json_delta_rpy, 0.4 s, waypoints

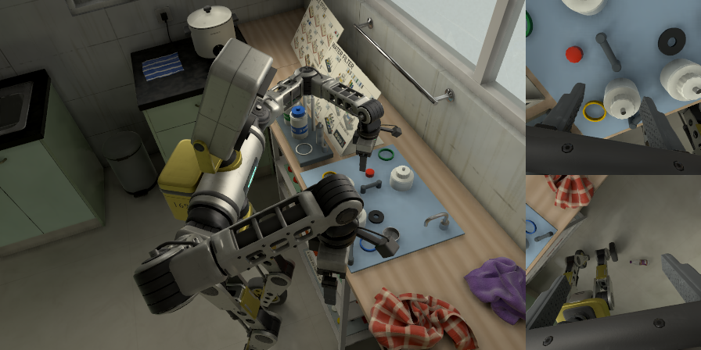R 368 -269 479, 0 0 -100, 0 -100 0, 110. L 387 323 168, 0 0 -100, -15 -99 0, 66. Base. Camera 412 -639 1158, -26 63 -74, 96 26 -12

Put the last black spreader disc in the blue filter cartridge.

{"right": {"position": {"x": 0.2, "y": -0.1, "z": -0.2}, "rotation": {"roll": 0.1, "pitch": 0.0, "yaw": 0.0}}, "left": {"position": {"x": 57.9, "y": -113.9, "z": -56.7}, "rotation": {"roll": -0.1, "pitch": -0.2, "yaw": 0.0}}}
